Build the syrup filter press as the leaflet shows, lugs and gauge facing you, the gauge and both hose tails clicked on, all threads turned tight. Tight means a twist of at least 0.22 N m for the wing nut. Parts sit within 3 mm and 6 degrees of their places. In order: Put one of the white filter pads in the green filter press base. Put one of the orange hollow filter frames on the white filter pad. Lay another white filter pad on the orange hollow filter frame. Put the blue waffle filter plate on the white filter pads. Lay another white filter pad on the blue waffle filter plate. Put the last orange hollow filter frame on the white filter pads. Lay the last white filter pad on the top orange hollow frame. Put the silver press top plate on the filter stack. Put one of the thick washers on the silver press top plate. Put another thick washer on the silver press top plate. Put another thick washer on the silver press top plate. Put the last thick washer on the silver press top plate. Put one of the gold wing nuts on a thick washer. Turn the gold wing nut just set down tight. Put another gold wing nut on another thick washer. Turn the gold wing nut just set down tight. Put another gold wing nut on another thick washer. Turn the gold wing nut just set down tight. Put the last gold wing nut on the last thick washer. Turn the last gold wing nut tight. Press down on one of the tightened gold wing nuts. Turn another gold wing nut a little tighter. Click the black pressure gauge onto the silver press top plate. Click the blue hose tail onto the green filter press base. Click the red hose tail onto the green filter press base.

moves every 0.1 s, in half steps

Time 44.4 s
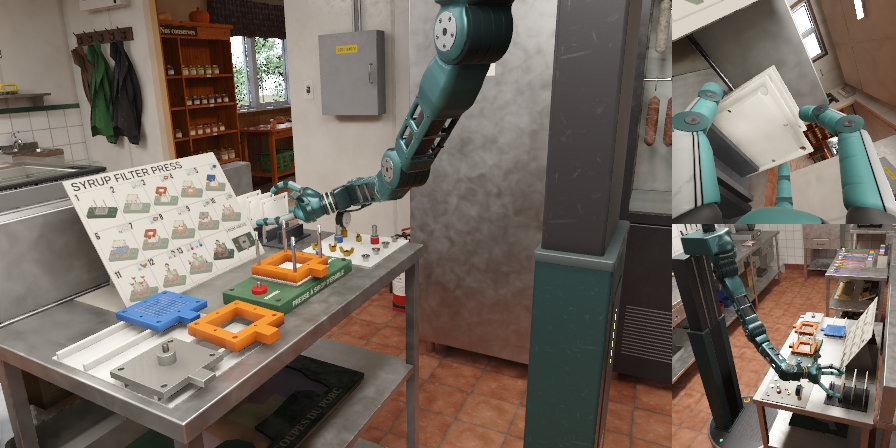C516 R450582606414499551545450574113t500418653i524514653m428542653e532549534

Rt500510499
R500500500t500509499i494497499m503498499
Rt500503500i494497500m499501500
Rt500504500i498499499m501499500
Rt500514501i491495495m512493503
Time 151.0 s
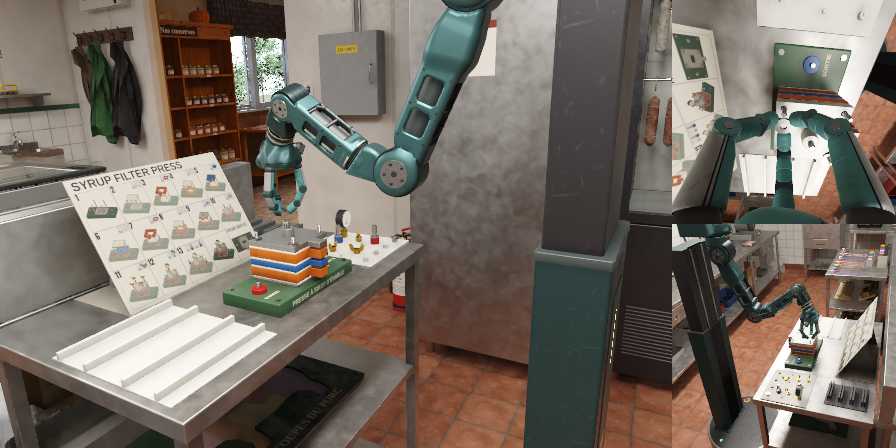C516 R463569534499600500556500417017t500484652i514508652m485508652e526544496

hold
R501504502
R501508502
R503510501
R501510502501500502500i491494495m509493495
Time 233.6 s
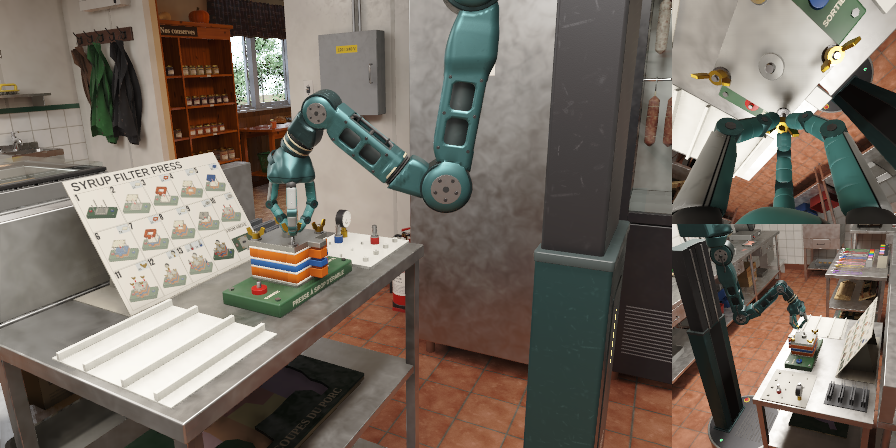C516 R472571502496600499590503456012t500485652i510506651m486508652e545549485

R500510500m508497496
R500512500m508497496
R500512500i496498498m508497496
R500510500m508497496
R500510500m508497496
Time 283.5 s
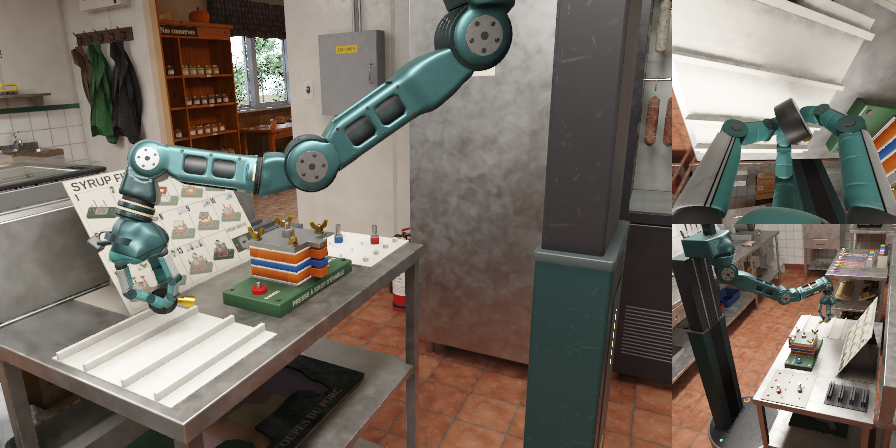C516 R417590461519597515568476569011t500494648i525515652m494503650e483534473

R505490553533432487500t500519486i461478474
R505488553533430484500
R503486554534430482500
R504486555535432481500
R504490555537434479500
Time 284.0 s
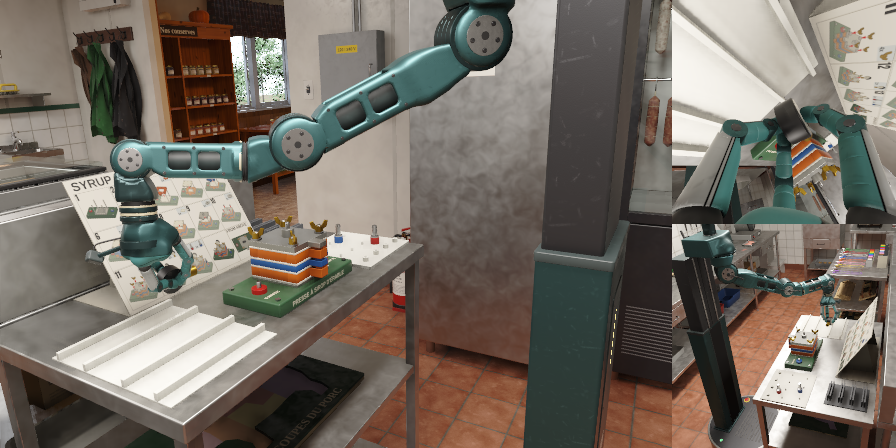C516 R418587476511584553512446583011t500495648i525515652m494503650e479525471

R503492557537434477500
R499490559539436475500
R499492559541436474500
R499494559541436474500
R498494557539438473500
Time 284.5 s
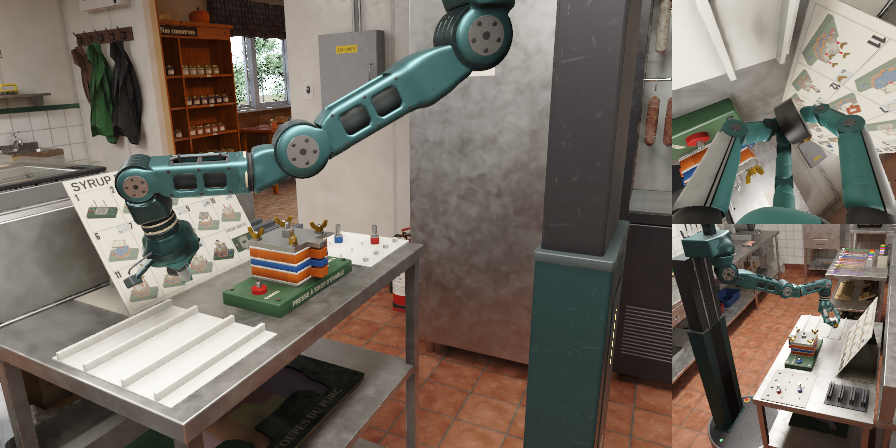C516 R417584493487560579456425549011t500495648i525515652m494503650e482529468

R498492557538440471500
R499490554538440467500
R502490555535440463500
R505486553532442458500
R511480551531444454500
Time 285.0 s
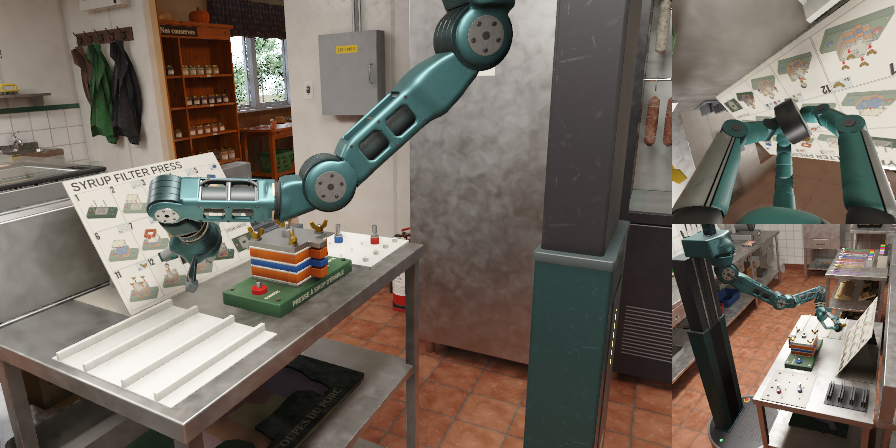C516 R417581507458543580422439492011t500495648i525515652m494503650e492544472

R516474547528448449500
R519468545526452443500
R521462544524458437500
R525460539522464434500
R527456535517470430500
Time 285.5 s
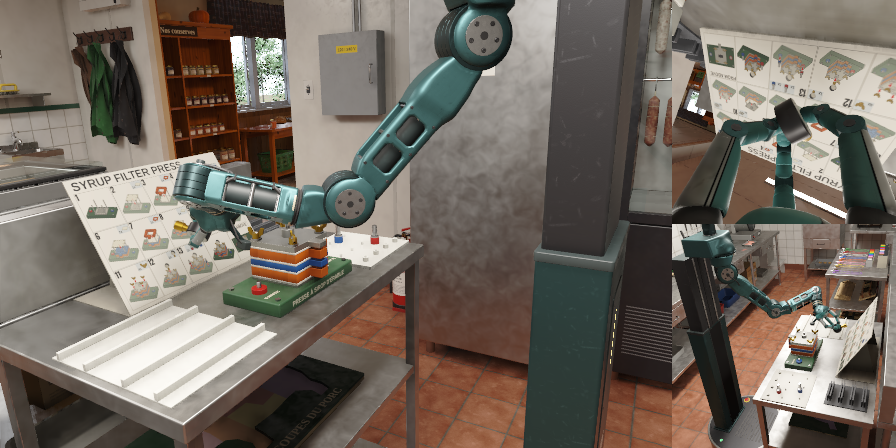C516 R421572519451552570415490447011t500495648i525515652m494503650e500552477

R532454532516474428500
R537454525514480425500
R541456518512484423500
R546460510511488422500
R551468504509490421500
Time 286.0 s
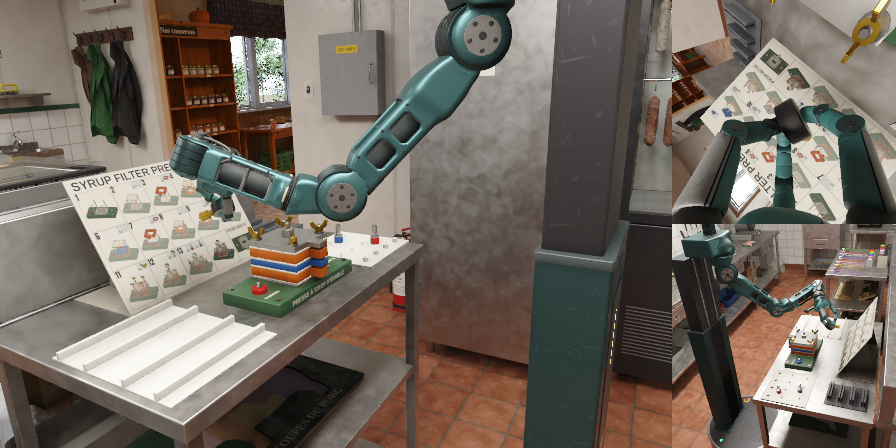C516 R432561525481569570440548436011t500495648i525515652m494503650e496549478

R558474496507494422500
R565482492504496422500
R570488485503496420500
R574494480503496420500
R573496479504498424500
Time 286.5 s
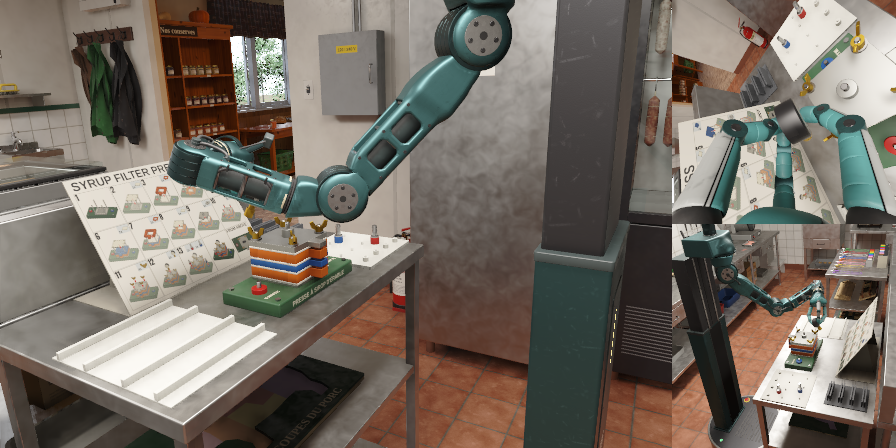C516 R451557522527564572491576436011t500495648i525515652m494503650e497550476

R568498479504500432500
R553498482502502447500
R536498489502502464500
R518498495500500483500
hold
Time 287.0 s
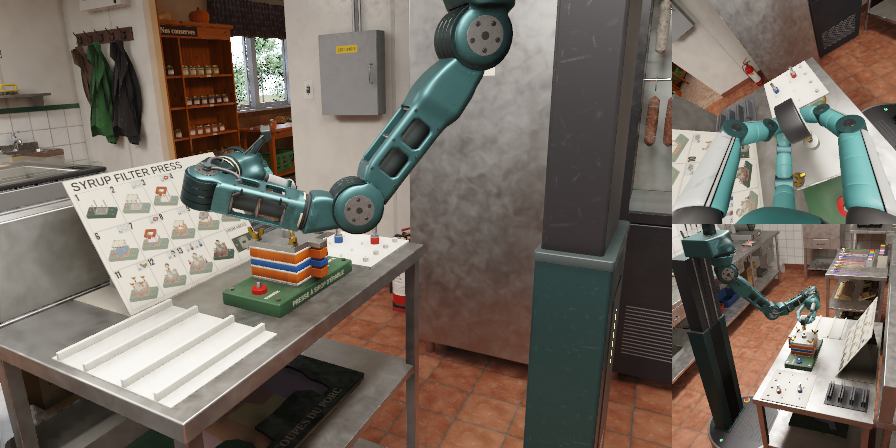C516 R464556518550546573523575438011t500495648i525515652m494503650e503555475

hold
hold
R498504501503502501500
R498508501503504501500
R498512501501504502500
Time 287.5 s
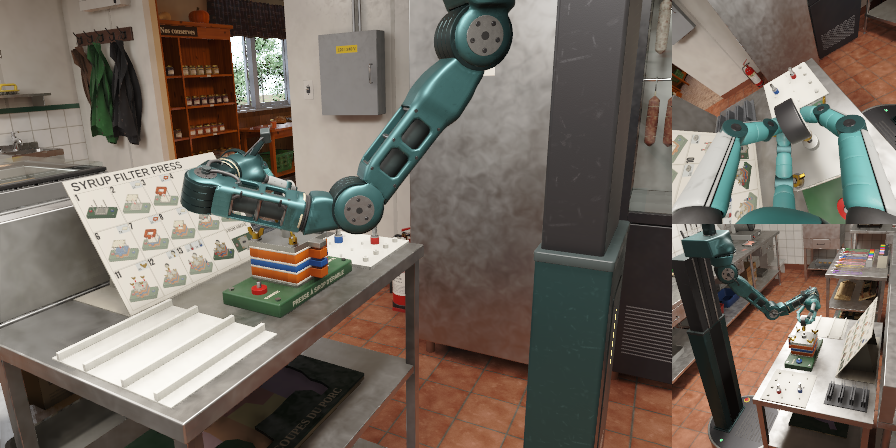C516 R464556519551545573522576438011t500495648i525515652m494503650e503554475

R499514503501502502500
R501512502
R500508500
hold
hold
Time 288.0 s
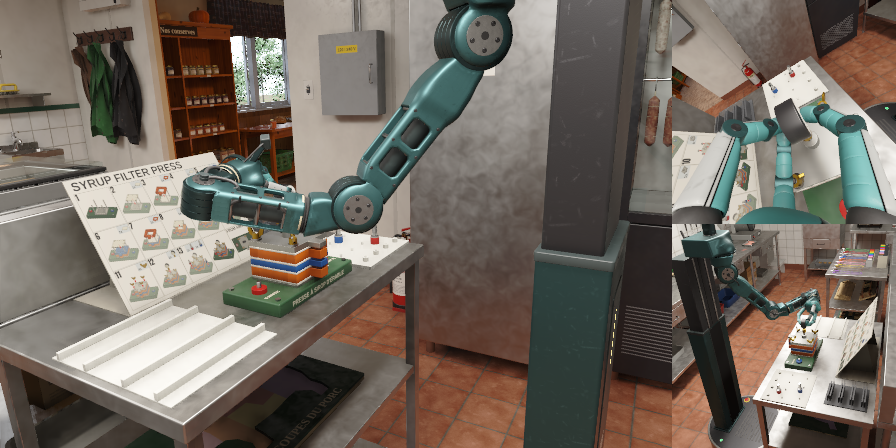C516 R464559519551545573521576439011t500495648i525515652m494503650e503554475

R500500500
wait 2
R502502499501500502500
hold
R502504499
R503506501
R501508502
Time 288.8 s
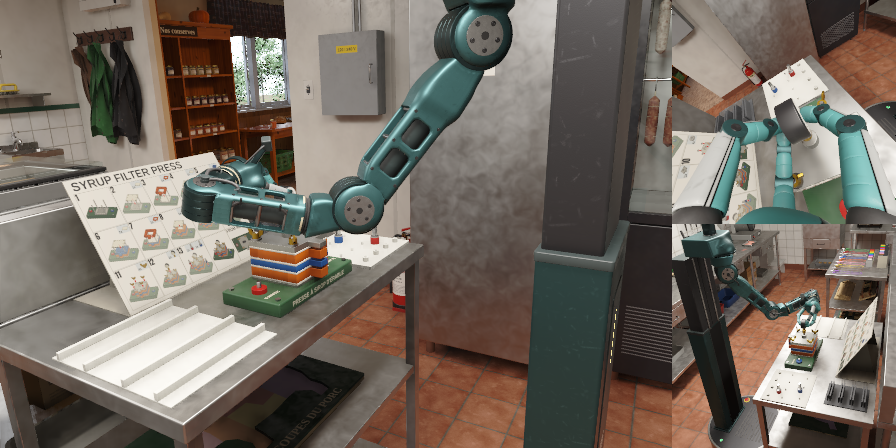C516 R464560519551545573520577439011t500495648i525515652m494503650e503555475

R500508500
R500508500
R500508500
R500508500
R500506500
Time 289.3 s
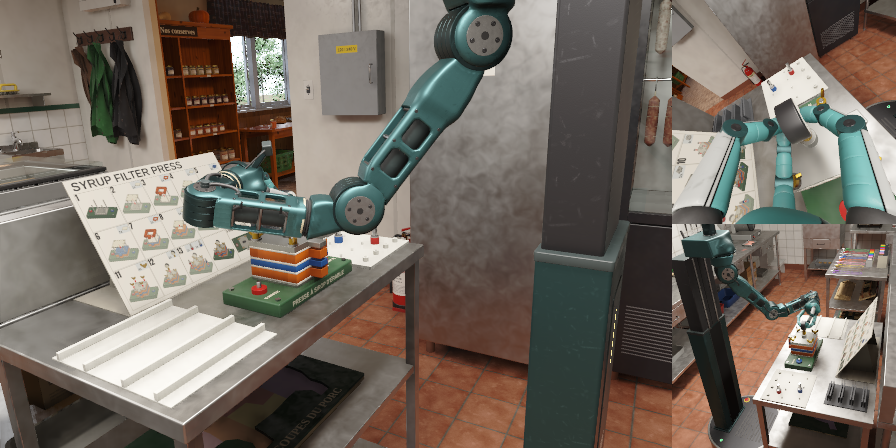C516 R464562519551545573520577439011t500495648i525515652m494503650e503555475

R500506500
R500506500
R500504500
R500504500
R500506500
hold
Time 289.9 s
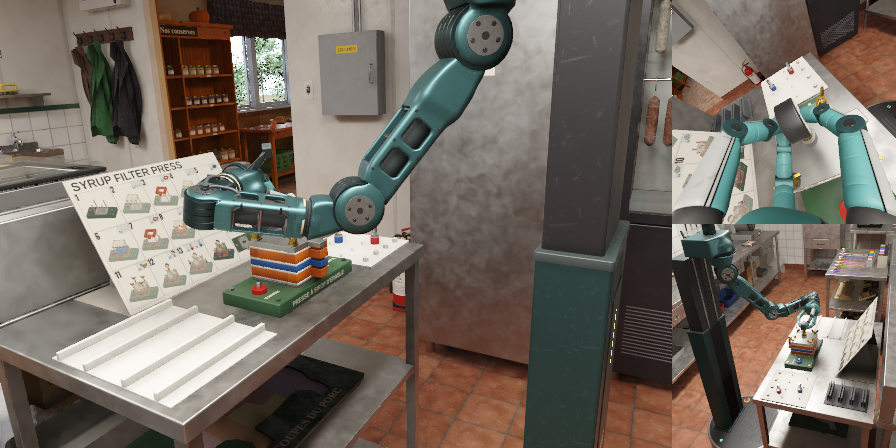C516 R464563519551545574521577439011t500495648i525515652m494503650e503555475

R500500500
hold
hold
hold
hold
hold
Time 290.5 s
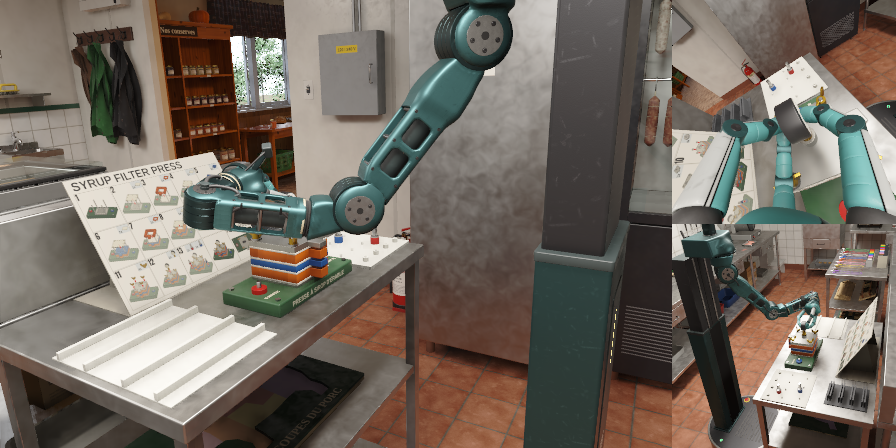C516 R464563519551545573521576439011t500495648i525515652m494503650e503555475

R500504500
R500506500
R500510500
R500512500
R500514500
R500516500m531482470
